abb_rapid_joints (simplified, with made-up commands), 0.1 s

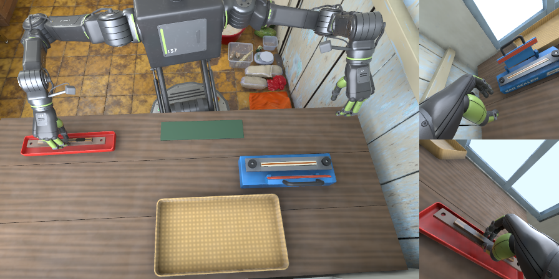R joints 115 120 -106 128 -109 63 -161, 315 -484 54, 6 -1 -100, 99 -15 6, 8, tips 16 36 123, 24 59 125, 6 59 124, -11 43 56, -22 41 51. L joints 75 72 -37 101 77 -94 21, 466 412 225, 0 0 -100, -100 0 0, 37, tips 15 -21 125, 24 -73 126, 6 -72 125, -10 -40 66, -22 -39 59. Torso joints 233. Base. Camera 771 -69 869, -39 10 -92, 22 98 1
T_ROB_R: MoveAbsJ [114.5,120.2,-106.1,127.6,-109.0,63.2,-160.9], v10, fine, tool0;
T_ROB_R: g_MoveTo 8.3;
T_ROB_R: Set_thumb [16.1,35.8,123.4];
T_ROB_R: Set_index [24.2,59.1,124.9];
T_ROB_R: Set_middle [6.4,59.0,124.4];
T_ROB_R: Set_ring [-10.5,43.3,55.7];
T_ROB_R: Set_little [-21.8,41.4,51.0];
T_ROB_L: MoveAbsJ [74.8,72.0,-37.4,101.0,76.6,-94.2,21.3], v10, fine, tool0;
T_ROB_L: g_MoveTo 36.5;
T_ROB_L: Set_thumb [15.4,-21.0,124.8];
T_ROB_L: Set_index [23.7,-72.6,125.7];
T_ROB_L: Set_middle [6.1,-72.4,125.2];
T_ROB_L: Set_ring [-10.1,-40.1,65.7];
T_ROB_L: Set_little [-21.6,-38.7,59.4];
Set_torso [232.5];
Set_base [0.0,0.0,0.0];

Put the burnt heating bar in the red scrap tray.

T_ROB_R: MoveAbsJ [114.4,121.1,-110.5,127.4,-112.2,59.3,-160.6], v200, fine, tool0;
T_ROB_R: g_MoveTo 0.0;
T_ROB_R: Set_thumb [18.0,60.0,113.3];
T_ROB_R: Set_index [21.7,46.5,119.9];
T_ROB_R: Set_middle [5.5,47.0,118.4];
T_ROB_R: Set_ring [-10.8,43.7,55.4];
T_ROB_R: Set_little [-21.3,41.4,51.0];
T_ROB_L: g_MoveTo 36.8;
T_ROB_L: Set_thumb [15.3,-21.1,124.8];
T_ROB_L: Set_index [23.7,-72.4,125.7];
T_ROB_L: Set_ring [-10.2,-40.0,65.7];
T_ROB_L: Set_little [-21.6,-39.5,59.9];
